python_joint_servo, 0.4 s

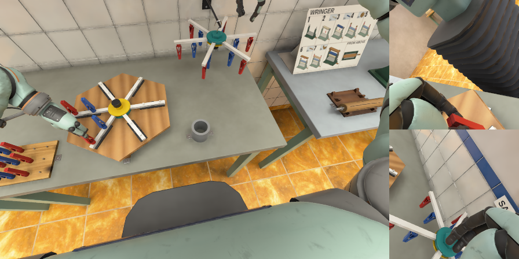R joints 78 69 -47 85 117 -86 24, 579 -266 352, 0 0 -100, 82 57 0, 26, tips 13 20 105, 18 59 105, 3 59 105. L joints 33 61 -22 101 149 -121 -41, 380 279 152, -2 -5 -100, 48 88 -5, 1, tips 13 -31 103, 13 -49 105, 6 -38 53. Torso joints 279. Base. Camera 105 -14 588, 47 -10 -88, -19 -98 2
right.servo_j([1.359, 1.199, -0.814, 1.479, 2.038, -1.498, 0.416])
right.gripper.move(0.026)
right.move_thumb(0.013, 0.020, 0.105)
right.move_index(0.018, 0.059, 0.105)
right.move_middle(0.003, 0.059, 0.105)
left.servo_j([0.576, 1.070, -0.376, 1.756, 2.608, -2.108, -0.710])
left.gripper.move(0.001)
left.move_thumb(0.013, -0.031, 0.103)
left.move_index(0.013, -0.049, 0.105)
left.move_middle(0.006, -0.038, 0.053)
torso.move(0.279)
base.move(0.000, 0.000, 0.000)

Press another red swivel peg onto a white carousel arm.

right.servo_j([1.361, 1.196, -0.815, 1.475, 2.038, -1.500, 0.415])
left.servo_j([0.566, 1.057, -0.378, 1.748, 2.589, -2.107, -0.722])
left.gripper.move(0.000)
left.move_thumb(0.015, -0.043, 0.099)
left.move_index(0.015, -0.037, 0.100)
